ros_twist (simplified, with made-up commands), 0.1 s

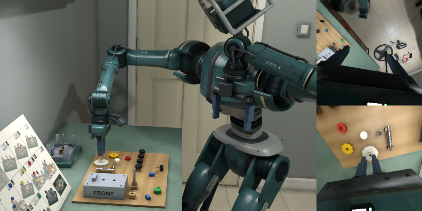R 455 -257 61, 0 -1 -100, 69 73 -1, 16. L 308 249 314, 0 0 -100, 0 100 0, 110. Base. Camera 1094 943 671, -58 -76 -30, -80 59 3

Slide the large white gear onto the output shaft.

right_twist: {linear: {x: 0.008, y: 0.008, z: -0.080}, angular: {x: 0.00, y: 0.00, z: 0.00}}
right_gripper: {position: 0.028}
left_twist: {linear: {x: 0.000, y: 0.000, z: 0.000}, angular: {x: 0.00, y: 0.00, z: 0.00}}
left_gripper: {position: 0.110}
cmd_vel: {linear: {x: 0.000, y: 0.000}, angular: {z: 0.00}}
